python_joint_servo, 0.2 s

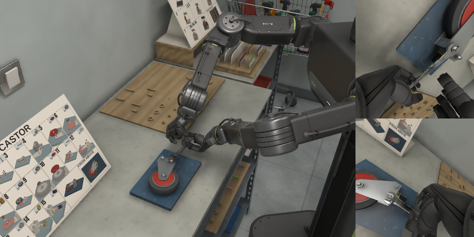R joints 96 10 -118 76 83 -70 113, 575 -29 87, -20 24 -95, 70 -65 -31, 11, tips 14 23 91, 14 56 91, 5 36 62, -8 34 55, -18 33 50. L joints 86 12 -126 98 7 -41 -75, 546 -85 68, 77 -64 0, 0 0 100, 11, tips 13 -27 105, 20 -51 105, 5 -51 105, -8 -34 55, -18 -33 50. Torso joints 770. Base. Camera 709 924 938, -10 -79 -61, -99 13 0
right.servo_j([1.676, 0.182, -2.055, 1.328, 1.447, -1.217, 1.974])
right.gripper.move(0.011)
right.move_thumb(0.014, 0.023, 0.091)
right.move_index(0.014, 0.056, 0.091)
right.move_middle(0.005, 0.036, 0.062)
right.move_ring(-0.008, 0.034, 0.055)
right.move_little(-0.018, 0.033, 0.050)
left.servo_j([1.505, 0.207, -2.206, 1.710, 0.114, -0.712, -1.313])
left.gripper.move(0.011)
left.move_thumb(0.013, -0.027, 0.105)
left.move_index(0.020, -0.051, 0.105)
left.move_middle(0.005, -0.051, 0.105)
left.move_ring(-0.008, -0.034, 0.055)
left.move_little(-0.018, -0.033, 0.050)
torso.move(0.770)
base.move(0.000, 0.000, 0.000)

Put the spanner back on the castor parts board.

right.servo_j([1.676, 0.182, -2.056, 1.328, 1.447, -1.216, 1.974])
right.gripper.move(0.012)
right.move_thumb(0.014, 0.022, 0.091)
right.move_middle(0.005, 0.036, 0.063)
left.gripper.move(0.004)
left.move_thumb(0.013, -0.033, 0.105)
left.move_middle(0.005, -0.046, 0.105)
left.move_ring(-0.009, -0.034, 0.055)
left.move_little(-0.018, -0.033, 0.051)
